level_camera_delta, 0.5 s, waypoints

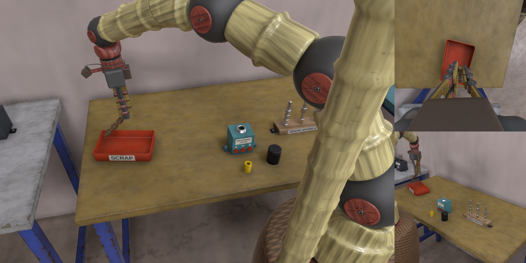R -251 608 809, 5 100 0, 24 -2 -97, 11. Camera 1610, -1 65 76, 100 2 0

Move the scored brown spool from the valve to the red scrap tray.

R481503499500500503489
